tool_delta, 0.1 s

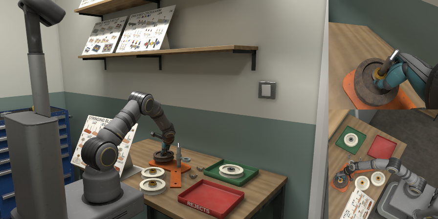R -15 509 1393, -31 94 15, 40 -2 92, 21, tips 13 16 104, 12 59 105, 5 38 52. Base. Camera 574, 0 18 98, 100 2 0

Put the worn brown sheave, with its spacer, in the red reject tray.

R511500470500500500485t502519496i503480494m500499501 B500500500
